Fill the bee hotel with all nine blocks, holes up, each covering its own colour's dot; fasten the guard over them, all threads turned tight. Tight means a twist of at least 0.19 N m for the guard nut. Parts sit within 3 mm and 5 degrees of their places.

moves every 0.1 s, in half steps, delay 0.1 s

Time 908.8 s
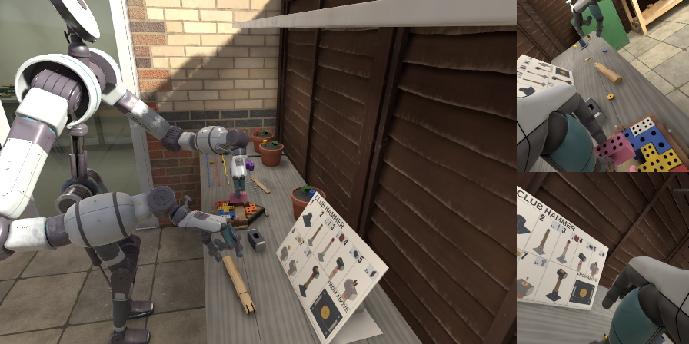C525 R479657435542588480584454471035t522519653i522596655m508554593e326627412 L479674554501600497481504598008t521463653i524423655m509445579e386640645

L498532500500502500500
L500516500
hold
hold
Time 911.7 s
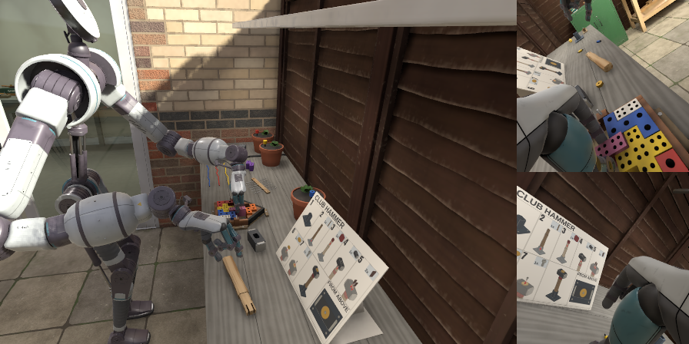C525 R479657435542588480584454471035t522519653i522596655m508554593e326627412 L478691554501600497478504597009t522463653i524423655m509444579e382644643

hold
L500504500
hold
hold
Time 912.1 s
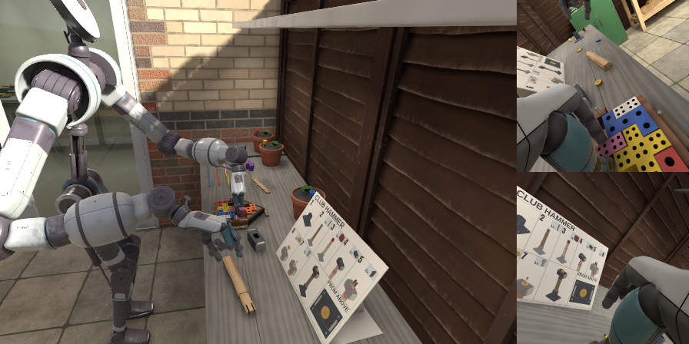C525 R479657435542588480584454471035t522519653i522596655m508554593e326627412 L478692554502600496478504598009t522463653i524423655m509444579e382644643

hold
Lt501494499i501506499
Lt500501500i500501500
Li500499500
hold
Lt500501500i500499500
hold
Lt500504500i499497500
Lt500503500i499497499
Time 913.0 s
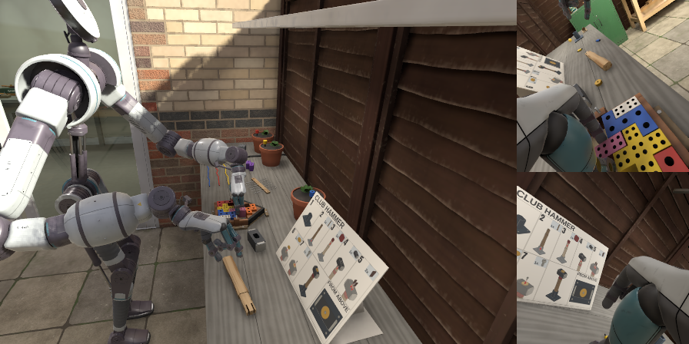C525 R479657435542588480584454471035t522519653i522596655m508554593e326627412 L478692554501600497478504598013t522465653i523420655m509444579e382644643

Lt500501500m500501502
Lm500501507
Li500499501m500502509
Lm500502506
